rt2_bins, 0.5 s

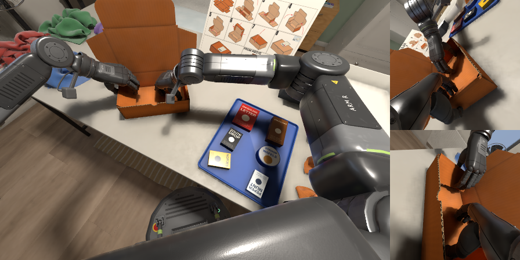R 548 -20 797, 15 -10 -98, 63 78 1, 68, tips 13 5 124, 20 89 125, 4 87 125, -13 89 122, -27 89 109. L 577 140 823, 24 -2 -97, 1 100 -2, 36, tips 14 -22 124, 21 -74 125, 4 -72 125, -12 -68 122, -28 -70 109. Base. Camera 142 -16 1246, 46 -14 -88, -22 -97 4

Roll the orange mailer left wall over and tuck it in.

0 128 128 128 128 128 128 78 128 128 128 128 128 128 128 128 128 128 128 128 128 128 128 128 131 127 128 128 128 255 130 106 121 128 139 125 128 134 126 128 128 128 128 128 128 128 128 128
